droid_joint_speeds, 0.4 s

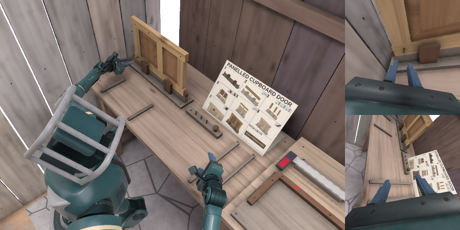R joints 81 44 -75 110 -73 41 -84, 462 10 224, 16 87 -46, 53 32 79, 67. L joints 129 125 -116 64 -68 24 -77, 237 869 91, 74 57 -34, 41 -80 -45, 26. Torso joints 321. Base. Camera 206 -525 1170, 15 64 -75, 98 -21 1

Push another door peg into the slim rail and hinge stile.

[0.00, 0.00, 0.00, 0.00, 0.00, 0.00, 0.00, 0.39, -0.04, 0.04, 0.03, 0.05, -0.01, 0.00, 0.01, 0.77, 0.000, 0.000, 0.000, 0.000]
